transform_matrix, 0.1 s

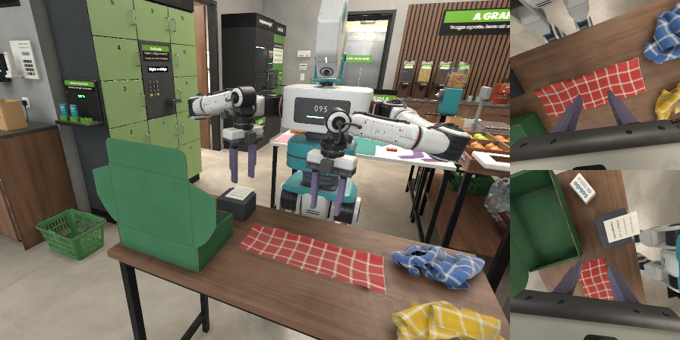R 428 -179 202, 0 0 -100, -91 41 0, 60. L 443 102 162, 0 0 -100, 16 99 0, 61. Base. Camera 1186 205 558, -85 -38 -36, -42 91 2
right matrix: -0.407 -0.914 0.001 0.428 -0.914 0.407 -0.002 -0.179 0.002 -0.002 -1.000 0.202; gripper: 0.060
left matrix: -0.987 0.160 0.001 0.443 0.160 0.987 0.000 0.102 -0.001 0.000 -1.000 0.162; gripper: 0.061
base: 0.000 0.000 0.000

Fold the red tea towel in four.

right matrix: -0.407 -0.914 0.000 0.428 -0.914 0.407 -0.002 -0.179 0.002 -0.001 -1.000 0.202
left matrix: -0.992 0.126 0.001 0.450 0.126 0.992 0.000 0.096 -0.001 0.000 -1.000 0.136
